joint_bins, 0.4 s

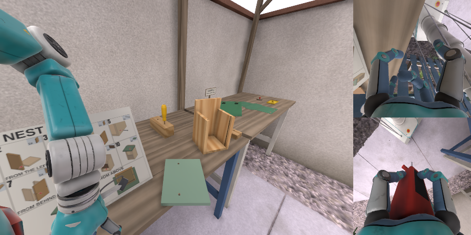R joints 77 61 -69 131 -87 87 -84, 327 -188 1171, -1 2 -100, 99 -17 -1, 34, tips 0 -25 122, 22 0 122, 0 23 122, -25 0 122. L joints 55 63 -116 135 49 -51 -128, 123 262 919, -27 -11 -96, 73 -68 -12, 109, tips 0 61 123, 32 0 123, 0 -61 123, 17 0 79. Torso joints 643. Base. Head 35 25. Camera 149 54 1271, 74 52 -42, 57 -82 0

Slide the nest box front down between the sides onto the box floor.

128 127 128 127 128 128 128 39 128 128 128 128 128 128 128 128 128 128 128 128 128 128 128 128 129 129 127 220 128 128 128 128 128 128 128 128 128 128 128 128 128 81 125 153 128 128
